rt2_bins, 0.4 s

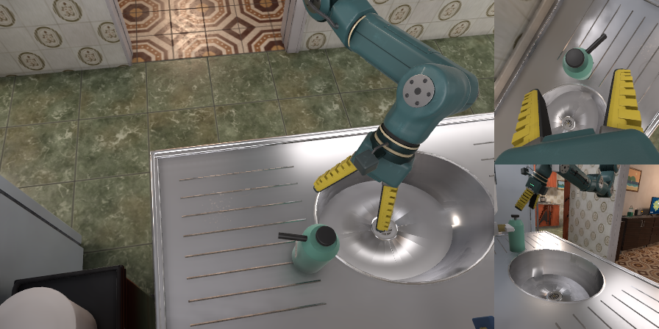R 529 -152 205, 21 -44 -87, -90 -44 1, 92. Base. Camera 625 -429 787, -38 25 -89, 48 88 4

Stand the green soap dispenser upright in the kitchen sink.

0 130 124 127 127 128 130 0 128 128 128
